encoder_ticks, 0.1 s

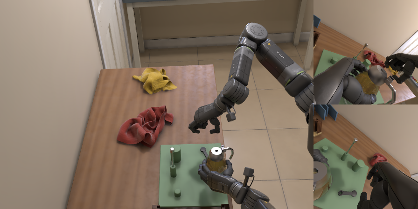R joints 142 61 -122 131 72 -77 85, 445 -256 130, 0 0 -100, 96 -26 0, 22, tips 16 21 106, 17 72 107, 6 44 75, -10 40 66, -21 39 60. L joints 111 24 -125 117 -37 -30 -145, 437 -126 106, -21 -95 -25, -98 21 1, 65, tips 16 -8 125, 21 -85 125, 4 -92 126, -12 -88 122, -27 -84 109. Torso joints 193. Camera 711 711 1164, -7 -75 -66, -98 16 -8
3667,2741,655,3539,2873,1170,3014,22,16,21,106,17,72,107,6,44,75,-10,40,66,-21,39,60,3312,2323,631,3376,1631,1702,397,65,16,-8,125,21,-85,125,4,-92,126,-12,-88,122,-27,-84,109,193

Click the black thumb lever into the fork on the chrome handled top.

3640,2804,640,3548,2830,1247,2890,21,16,21,106,17,72,107,6,44,75,-10,40,66,-21,39,60,3311,2323,631,3376,1630,1702,397,50,17,-43,118,20,-64,123,5,-81,125,-12,-83,122,-27,-84,109,193
